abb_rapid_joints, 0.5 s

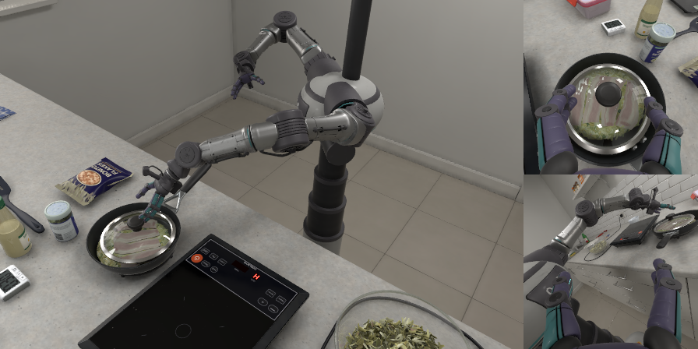R joints 142 67 29 126 24 -43 -1, 269 -92 221, 2 100 -7, 91 -5 -41, 83, tips 0 -50 96, 8 49 97, -8 49 97. L joints 116 33 35 58 94 30 -42, 560 324 141, 73 20 -65, 25 -97 -1, 72, tips 0 42 96, 8 -41 97, -8 -41 97. Torso joints 359. Camera 377 1081 797, -10 -78 -61, -99 12 1
T_ROB_R: MoveAbsJ [141.7,66.7,29.0,125.7,24.4,-43.2,-0.8], vmax, fine, tool0;
T_ROB_R: g_MoveTo 83.2;
T_ROB_R: Set_thumb [0.0,-49.8,96.1];
T_ROB_R: Set_index [7.6,49.0,96.9];
T_ROB_R: Set_middle [-7.6,49.0,96.9];
T_ROB_L: MoveAbsJ [115.6,32.7,35.5,58.3,94.3,29.5,-42.3], vmax, fine, tool0;
T_ROB_L: g_MoveTo 71.9;
T_ROB_L: Set_thumb [0.0,41.9,96.2];
T_ROB_L: Set_index [7.6,-41.3,96.8];
T_ROB_L: Set_middle [-7.6,-41.3,97.2];
Set_torso [358.7];

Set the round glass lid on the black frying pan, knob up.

T_ROB_R: MoveAbsJ [141.6,66.7,29.0,125.7,24.5,-43.2,-0.8], vmax, fine, tool0;
T_ROB_L: MoveAbsJ [136.5,40.0,34.9,78.9,99.2,47.6,-43.2], vmax, fine, tool0;
T_ROB_L: g_MoveTo 80.2;
T_ROB_L: Set_thumb [0.0,46.2,96.0];
T_ROB_L: Set_index [7.6,-45.1,96.6];
T_ROB_L: Set_middle [-7.6,-45.7,97.0];
